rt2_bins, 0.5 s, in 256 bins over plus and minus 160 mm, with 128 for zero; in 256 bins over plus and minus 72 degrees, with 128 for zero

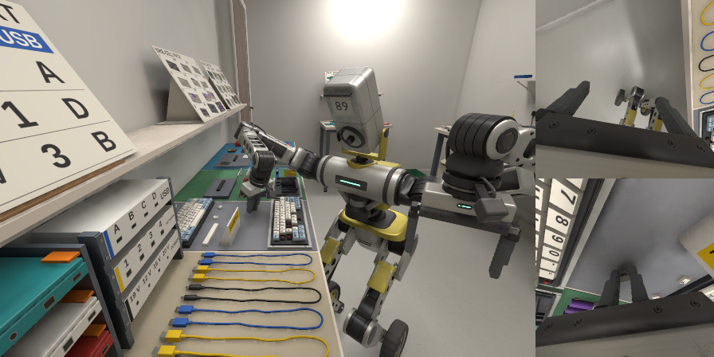R 354 -248 826, 0 -35 -94, 100 1 0, 17. L 400 340 954, 0 0 -100, 19 -98 0, 110. Base. Camera 865 384 1239, -64 -68 -35, -72 69 -4

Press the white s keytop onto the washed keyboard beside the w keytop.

0 128 128 135 128 128 128 226 128 128 128 128 128 128 0 128 128 128
